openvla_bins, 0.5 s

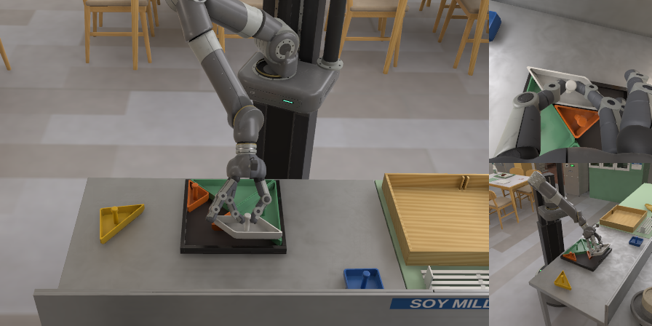R 8 150 1732, 2 100 -8, -98 0 -18, 11, tips 0 -18 176, 30 103 172, 0 16 178, -30 103 172. Base. Camera 1301, 3 -78 -62

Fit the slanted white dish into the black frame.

127 126 130 128 128 128 0 128 128 128 128 128 128 128 128 128 128 128 128 128 128 128
